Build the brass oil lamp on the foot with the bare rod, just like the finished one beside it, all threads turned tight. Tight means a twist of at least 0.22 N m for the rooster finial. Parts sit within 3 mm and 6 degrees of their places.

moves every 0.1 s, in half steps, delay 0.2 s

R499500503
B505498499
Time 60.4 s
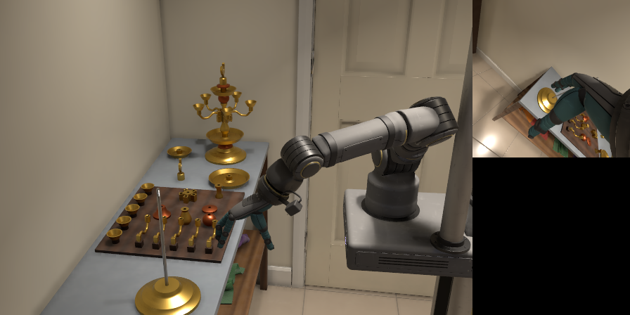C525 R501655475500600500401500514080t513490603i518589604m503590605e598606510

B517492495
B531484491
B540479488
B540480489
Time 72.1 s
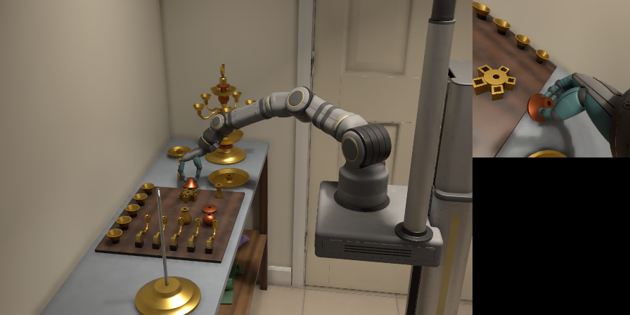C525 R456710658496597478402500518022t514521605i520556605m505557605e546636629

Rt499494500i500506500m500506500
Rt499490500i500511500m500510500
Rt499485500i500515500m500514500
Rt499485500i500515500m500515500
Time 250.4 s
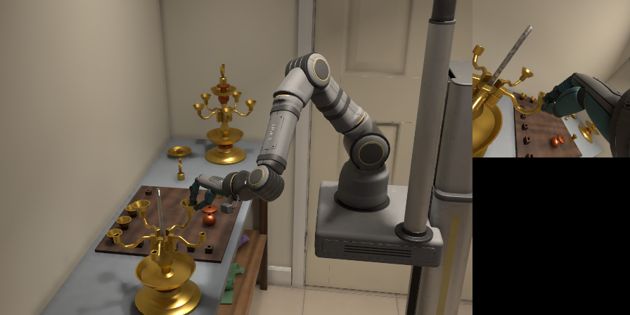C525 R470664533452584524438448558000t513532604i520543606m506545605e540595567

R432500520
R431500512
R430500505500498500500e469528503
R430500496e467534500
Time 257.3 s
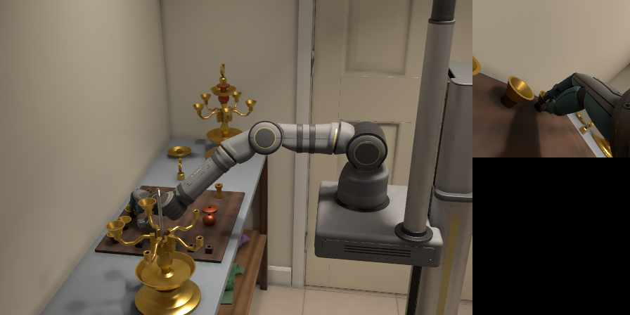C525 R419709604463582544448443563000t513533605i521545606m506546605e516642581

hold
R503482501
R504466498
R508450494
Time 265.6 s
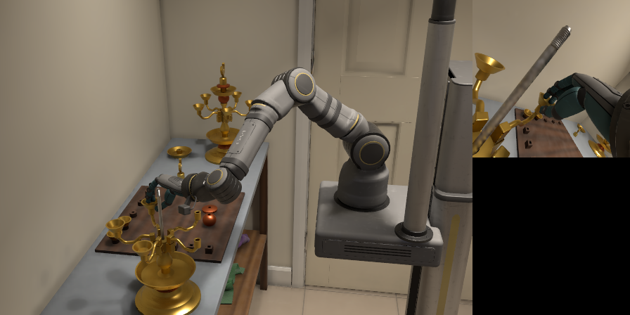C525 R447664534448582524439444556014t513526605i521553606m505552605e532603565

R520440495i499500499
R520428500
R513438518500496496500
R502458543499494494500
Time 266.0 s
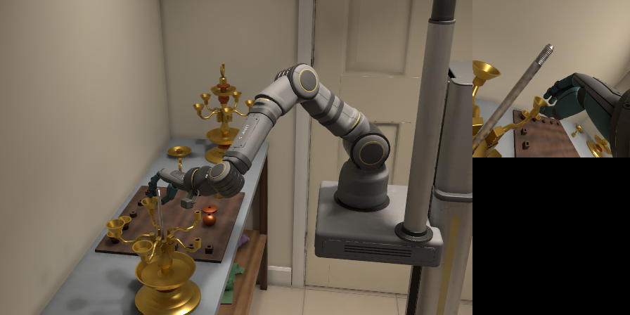C525 R449658534448582524439444556014t513526605i520552605m505552605e534601565

R488498576500490489500e526474548
R477532598499488487500e516484554
R468556613500488485500
R462564620500488485500
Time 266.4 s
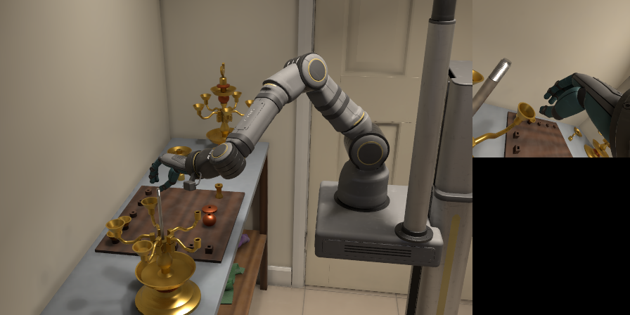C525 R449654542450584522434447553014t513526605i520552605m505552605e540595571

R459562622500492485500
R452558623500494485500
R449560620499494483500
R443564616500496485500
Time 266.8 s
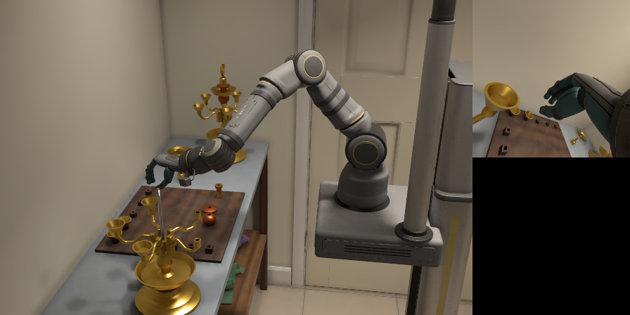C525 R443664560456588519427453550014t513526605i520553605m505552605e540595579

R435572604499496487500
R429580591500496489500
R423590577500496491500
R422596564502496490500
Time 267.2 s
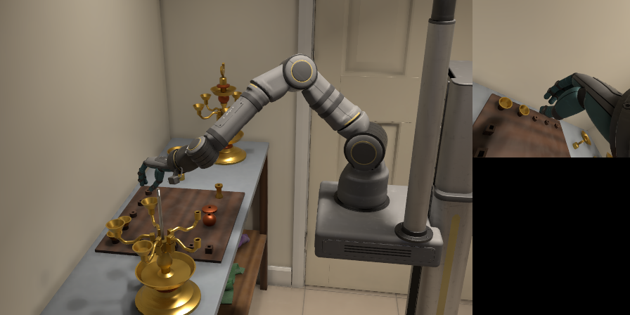C525 R435673575462591518423458548014t513526605i520553605m505552605e536599584

R429600547e439600517
R442600537502496495500e450594510
R462588524
R478570514
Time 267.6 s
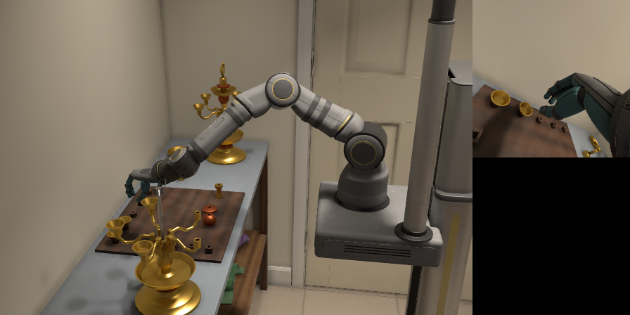C525 R423688585467593518420462546014t513526605i520553605m505552605e527612588

R489544505
hold
R498508501
hold
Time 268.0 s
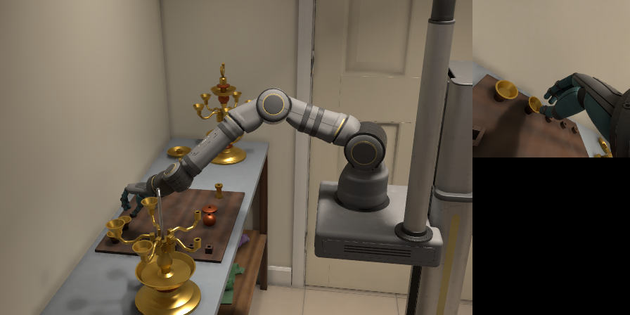C525 R419699587467593518419463545014t513526605i520553605m505552605e521623588

hold
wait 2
R501510502507500510500
R500520500513500523500
R498536501517500532500
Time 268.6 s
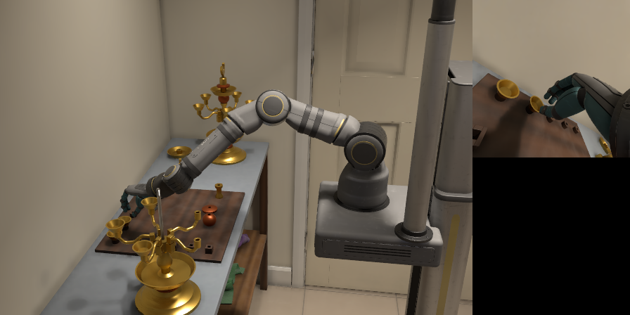C525 R419699587467593518419462545014t513526605i520553605m505552605e521624588

R495544498518500534500
R492548501514500526500
R488544503
R491530504
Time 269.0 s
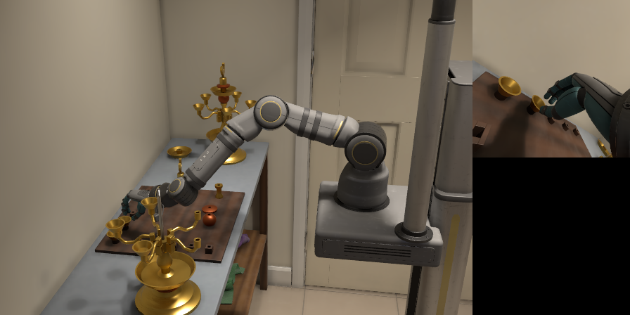C525 R418704587454585526426447542014t513526605i520553605m505552605e519630585

hold
hold
Rt500504499i500498500m501497500
Rt500506499i500496500m501495500
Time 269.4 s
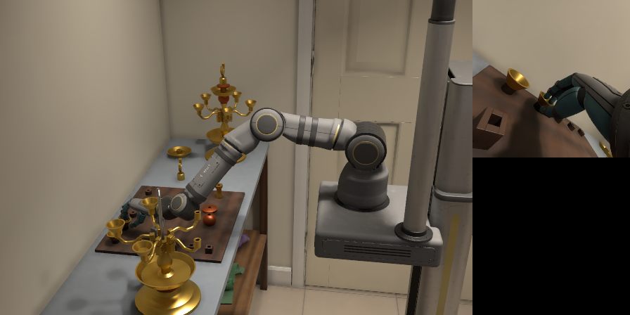C525 R417709588450582528429442540014t513526605i520553605m505552605e517635584

Rt500506500m500495500
Ri500496500m500495500
Rt500504500i500496500m500495500
Rt500505500i500496500m500499500
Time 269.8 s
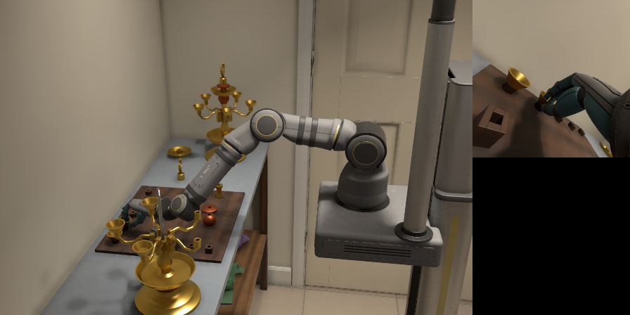C525 R417709588450582528429442540004t513531604i520549605m505548605e517635584

Rt500502499i501500500m500498499
Rt500508497i500498499m499496498
Rt501513494i499495497m499492496
Rt502516493i498492497m499491495
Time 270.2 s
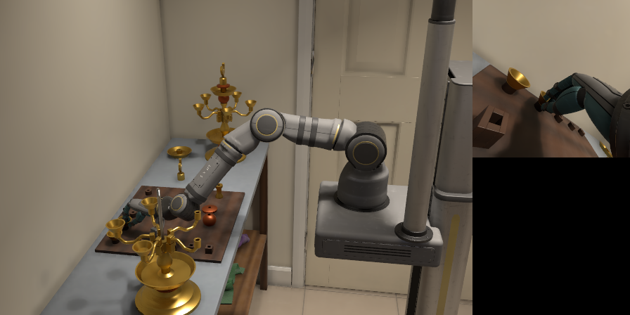C525 R417709588450582528429442540002t513532605i520547606m506546606e518635584

hold
hold
R503482501
R506464499m499492496
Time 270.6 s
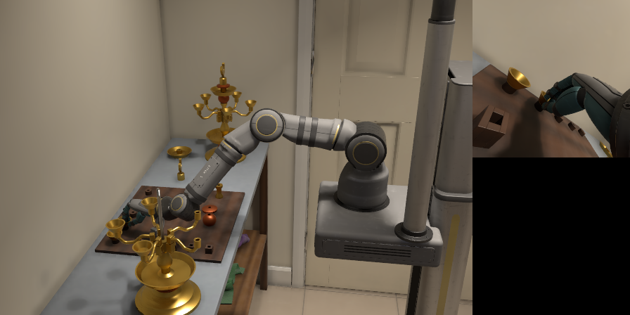C525 R417709588450582528429442540000t513534604i520547605m506545605e517635584

R514448498
R524440496497502499500
R546432490
R568424485497506497500
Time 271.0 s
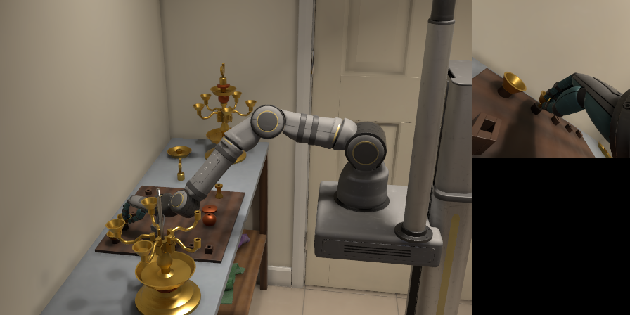C525 R418704588450582528429442540000t513534604i520547605m505545605e519629585

R591416478497506497500
R607412474496508495500
R613410468496508495500
R614410461497510493500
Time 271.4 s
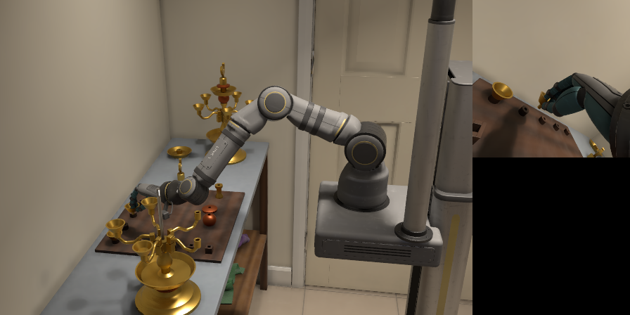C525 R428693585451583528429444543000t513534604i520547605m505545605e526613586

R611410450497510493500e579406481
R604412435497510493500
R597416419497508493500
R587420406496508491500
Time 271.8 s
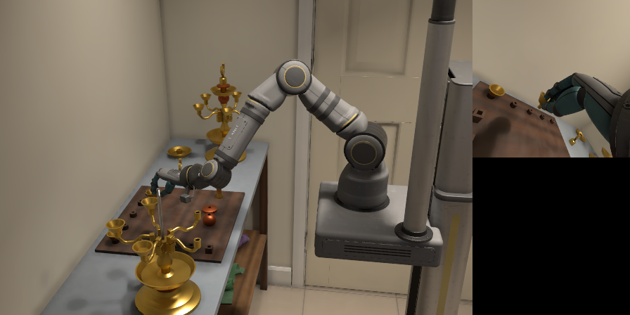C525 R445679579455585528430447547000t513534604i520547605m505545605e538598584

R580426396496506491500
R575430389496506491500
R572436382494504492500
R569440376494504492500
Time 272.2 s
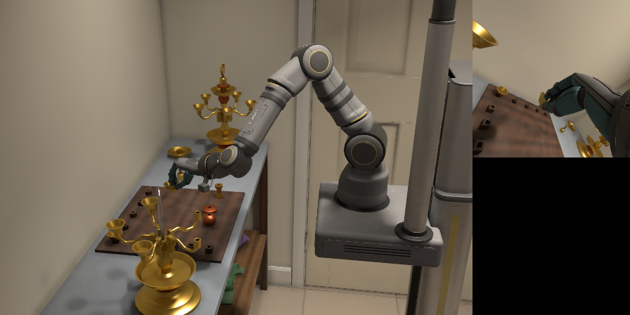C525 R458668567458587528430450551000t513534604i520547605m505545605e546591579

R566444374496504491500
R562450371i498492496
R556462376498502495500
R547476386498502495500t501514495
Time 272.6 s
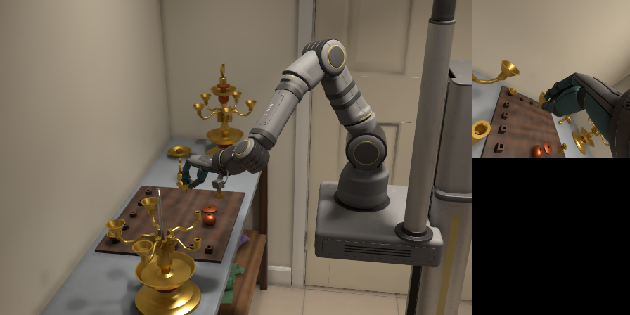C525 R470657545463589526429455554000t513534604i520547605m505545605e551588572

R524502423e464524474
R504522461
R493526490
hold
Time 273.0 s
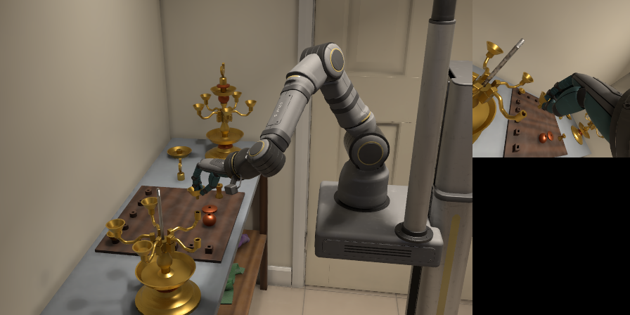C525 R476654530465590526428457555000t513534604i519547604m505545605e549589567

hold
hold
hold
hold
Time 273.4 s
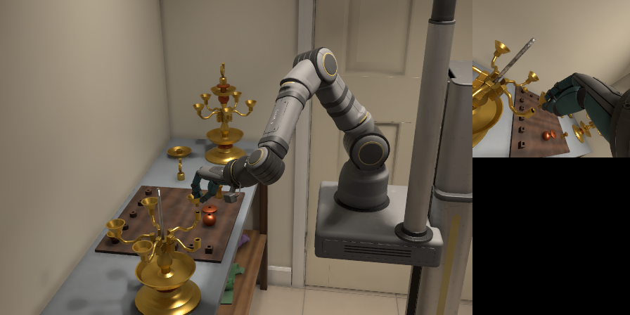C525 R476657528466590526428457555000t513534604i519547604m505545605e545592566

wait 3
R500500500502500504500
R503504497507500510500
R506510493511500515500
R507512490514500520500
R505512491513500518500
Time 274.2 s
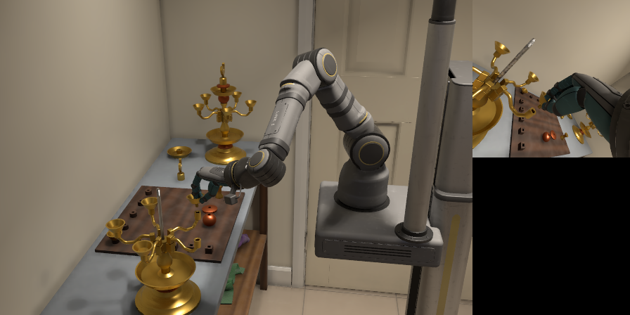C525 R476658528463588528430453554000t513534604i519547604m505545605e544593565

R504510494512502517500
R503510497
R502508499
R501508502
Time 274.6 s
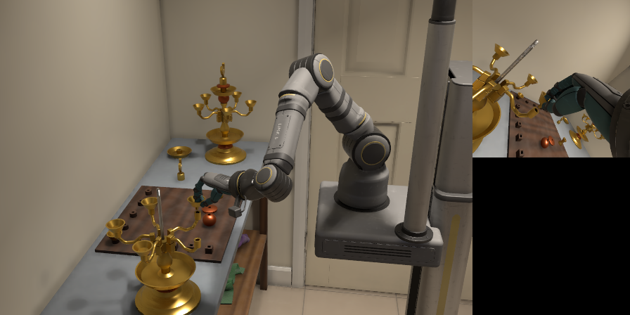C525 R476660526455583534435444551000t513534604i519547604m505545605e542595561

R501508502
R501512502
R501514502
R499514503
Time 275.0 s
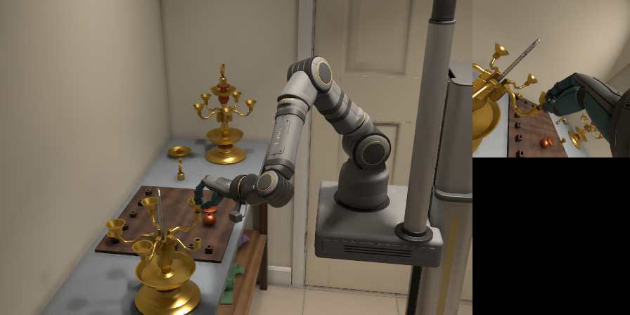C525 R476661526454582535436443551000t513534604i519547604m505545605e541596561

R499514503
R499512503
hold
hold
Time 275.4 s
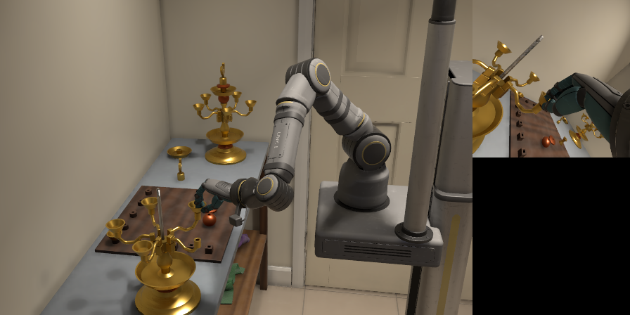C525 R476663526455582535436443551000t513534604i519547604m505545605e540597560

hold
hold
R485498516
R471498528500498500500
R455498540
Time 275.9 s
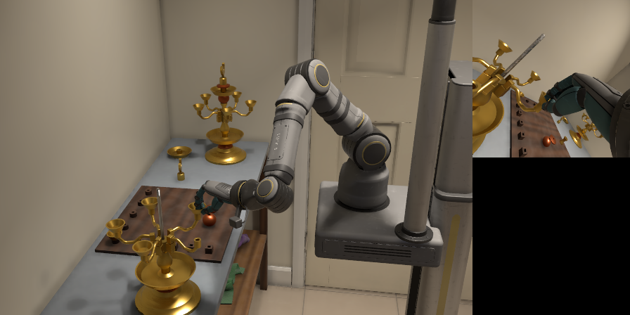C525 R476664526455582535436443551000t513534604i519547604m505545605e540597560

R443500544
R437500540498498501500t500515494i500493498
R430500534
R427500524500496500500e476518515
